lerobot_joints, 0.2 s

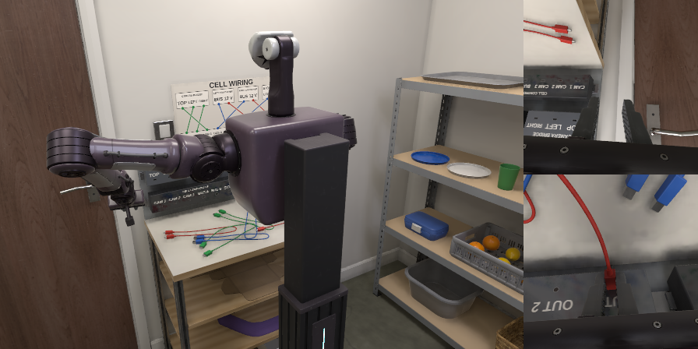R joints 73 38 -92 67 -45 -22 112, 693 -249 85, 51 -1 -86, 2 100 0, 12. L joints 20 107 -53 126 -5 -12 94, 485 368 211, 75 -16 -64, 21 98 0, 29. Torso joints 788. Base. Camera -790 530 792, 82 -45 -36, -49 -87 -2
{"right_j1.pos": 73.0, "right_j2.pos": 37.7, "right_j3.pos": -91.7, "right_j4.pos": 66.9, "right_j5.pos": -44.6, "right_j6.pos": -21.5, "right_j7.pos": 112.0, "right_grip.pos": 11, "left_j1.pos": 20.4, "left_j2.pos": 106.6, "left_j3.pos": -52.9, "left_j4.pos": 126.0, "left_j5.pos": -5.1, "left_j6.pos": -12.3, "left_j7.pos": 94.1, "left_grip.pos": 26, "t1.pos": 787.5, "forward.pos": 0.0, "left.pos": 0.0, "turn_left.pos": 0.0}

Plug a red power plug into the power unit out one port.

{"right_j1.pos": 73.0, "right_j2.pos": 37.9, "right_j3.pos": -91.7, "right_j4.pos": 67.0, "right_j5.pos": -44.6, "right_j6.pos": -21.5, "right_j7.pos": 111.9, "right_grip.pos": 23, "left_j1.pos": 20.4, "left_j2.pos": 106.8, "left_j3.pos": -53.1, "left_j4.pos": 126.1, "left_j5.pos": -4.9, "left_j6.pos": -12.3, "left_j7.pos": 94.1, "left_grip.pos": 26, "t1.pos": 787.5, "forward.pos": -0.1, "left.pos": 0.0, "turn_left.pos": 0.0}
